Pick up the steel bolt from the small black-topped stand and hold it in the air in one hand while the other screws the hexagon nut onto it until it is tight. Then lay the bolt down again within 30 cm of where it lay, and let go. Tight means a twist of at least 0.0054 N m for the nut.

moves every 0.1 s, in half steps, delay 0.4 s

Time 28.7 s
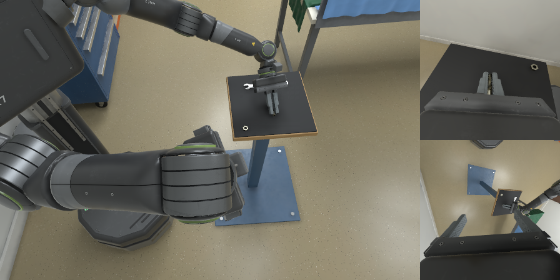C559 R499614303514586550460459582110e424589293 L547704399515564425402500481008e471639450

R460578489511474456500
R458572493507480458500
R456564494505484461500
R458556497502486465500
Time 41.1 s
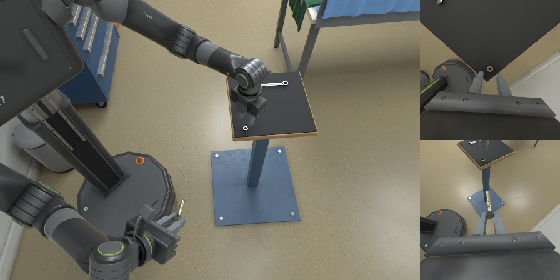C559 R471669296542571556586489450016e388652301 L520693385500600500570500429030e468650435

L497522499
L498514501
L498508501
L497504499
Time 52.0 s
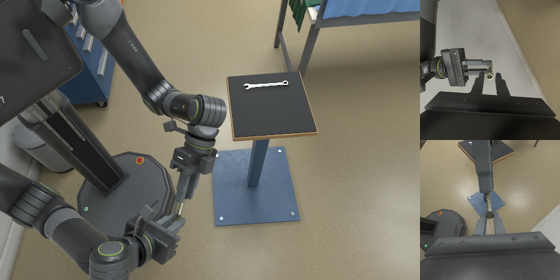C559 R471669296542571556586489450016e388652302 L475658304470569434551570550025e452660387

L495500498535422574500
L497500499535422574500
L497498499535422574500
L498498501535422574500
L498498501534422573500
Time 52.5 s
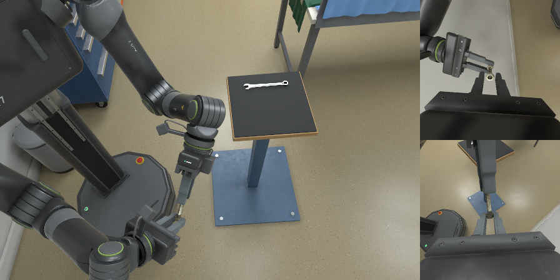C559 R471669296542571556586489450016e388652302 L474658304470569434508571570025e451660387

L498498501534422573500
L496498500535422574500
L496500500535422574500
L497500499535422574500
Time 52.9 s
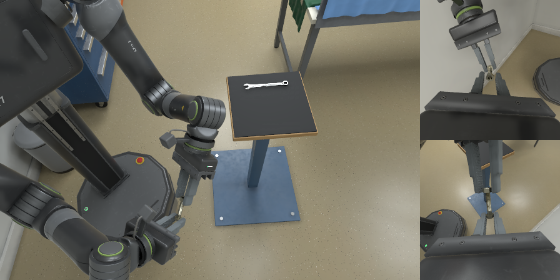C559 R471669296542571556586489450016e388652302 L474658304470569434433533566025e451660387

L498498501535420574500
L498498501535420574500
L496498502535422574500
L496498502534422573500
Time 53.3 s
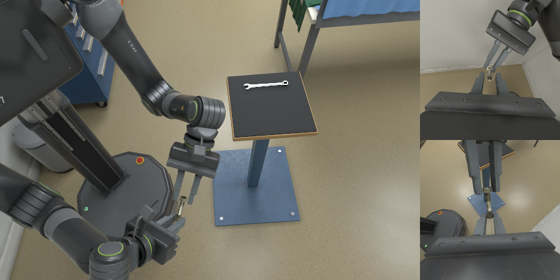C559 R471669296542571556586489450016e388652302 L474658304470569434405472515025e451660387

L497498499534422573500
L497500499535422574500
L497498499535422574500
L498498501535422574500
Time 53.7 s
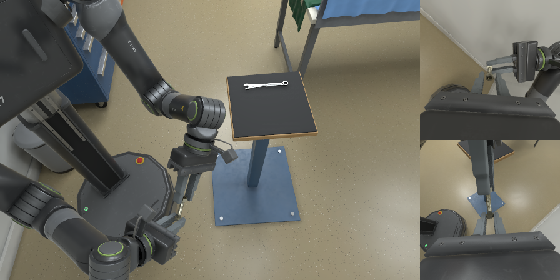C559 R471669296542571556586489450016e388652302 L474658304470569434446431452025e451660387

L496498502535422574500
L496500502535422574500
L496500500535422574500
L497498499535422574500
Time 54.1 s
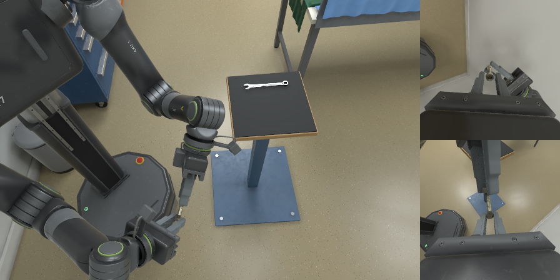C559 R471669296542571556586489450016e388652302 L474658304470569434525439425025e451660386

L498498501534428568475
L498498501520456542500
L498498501507484514500
L496498502501498502500
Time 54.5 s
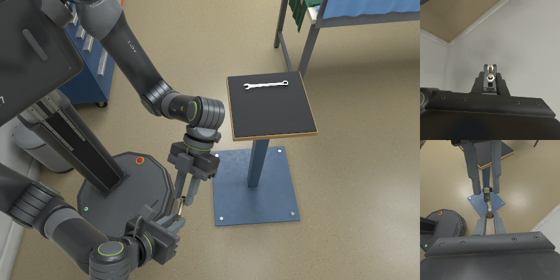C559 R471669296542571556586489450016e388652302 L474659304470569434587491451025e451660387

hold
hold
hold
hold
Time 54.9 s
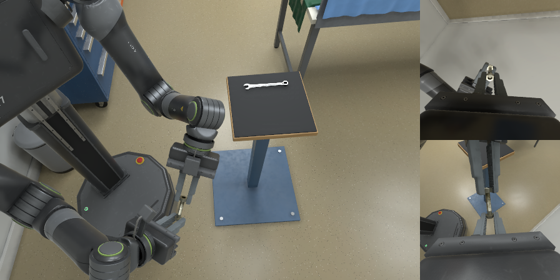C559 R471669296542571556586489450016e388652302 L474658304470569435595520477016e451660386

L497498499486534469500
L497498499471568436500
L496498502466578427500
L496498502465578426500
L496498502465578426500
L497498499465578426500
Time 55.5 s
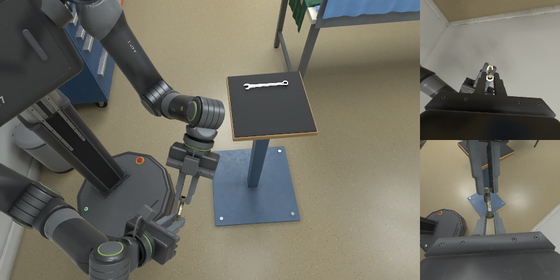C559 R471669296542571556586489450016e388652302 L474658304470569435594509466016e451660386

L497498499465578426500
L497498499464578426500
L498498501464580426500
L498498501465578426500
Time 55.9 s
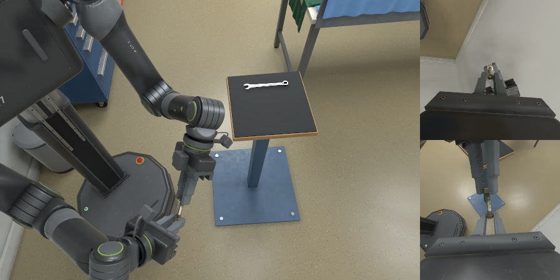C559 R471669296542571556586489450016e388652302 L474658304470570435547451426016e451660386

L497498499465578426500
L496498500465578426500
L496498500464578426500
L496498500464580426500
